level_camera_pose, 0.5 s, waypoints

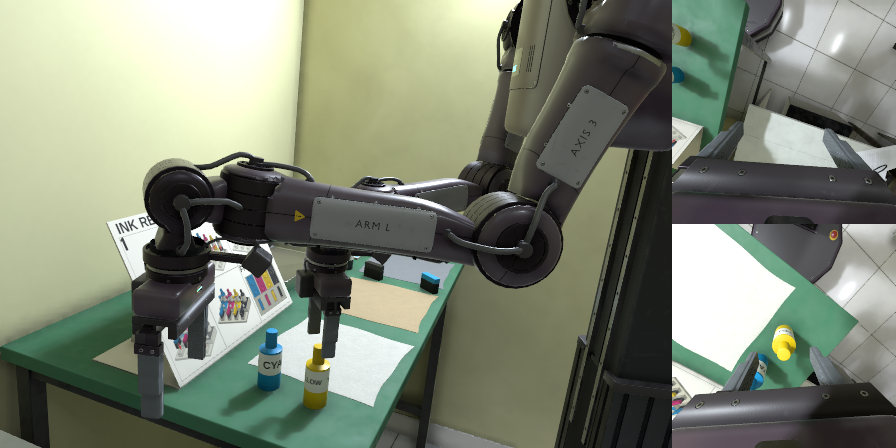R 8 379 744, 0 100 0, 31 0 -95, 70. L -153 321 512, 0 100 0, -11 0 -99, 110. Base. Camera 499, 2 25 97, 100 -9 0
R502595436500600500531500405070 L462580378500600500489500401110 B500500500

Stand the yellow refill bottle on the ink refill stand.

R502611436
